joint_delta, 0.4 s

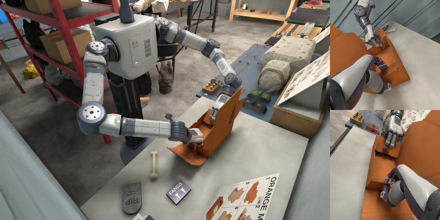R joints 66 44 -90 87 104 -43 -35, 529 -119 824, -14 10 -99, 39 92 3, 0, tips 16 36 106, 19 52 107, 7 45 62, -11 42 55, -22 42 51. L joints 58 39 -75 82 107 -54 -63, 543 98 837, 1 -15 -99, -4 99 -15, 44, tips 15 -20 124, 23 -79 125, 6 -79 125, -10 -41 62, -22 -40 56. Torso joints 708. Base. Camera 838 -639 1555, -51 56 -65, 77 64 -5

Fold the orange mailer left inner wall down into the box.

R488486498468514489487500t502510495i501493497r500501501l501499500 L450506558462584485391480t501495500i500502500m500508499r500500500l500500500 T499 B500500500
